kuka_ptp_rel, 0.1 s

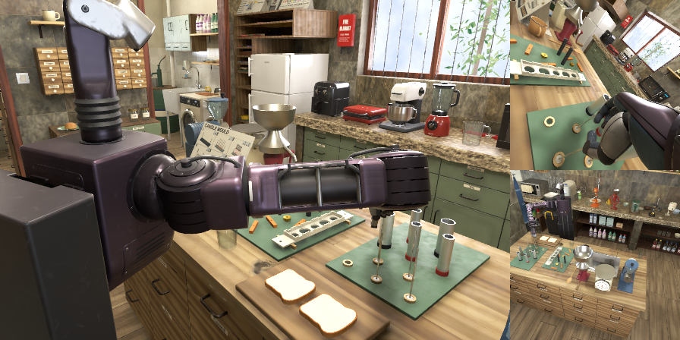R joints 102 64 -123 84 88 -28 14, 576 -357 1084, 8 2 -100, 98 17 8, 7, tips 15 26 90, 15 53 92, 5 36 62, -8 34 56, -18 32 50. Torso joints 815. Base. Camera -322 -485 1537, 83 45 -33, 48 -88 -1

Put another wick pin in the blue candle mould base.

PTP_REL {A1 -0.68, A2 0.13, A3 0.75, A4 -1.27, A5 2.03, A6 -0.17, A7 -2.67}
GRIP(6.2)
